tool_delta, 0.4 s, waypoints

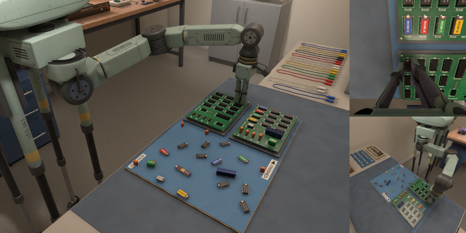R 267 536 920, 0 100 0, -57 0 -82, 15. Base. Camera 585, 0 56 83, 100 -1 0

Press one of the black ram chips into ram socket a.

R500500499500500500485 B500500500
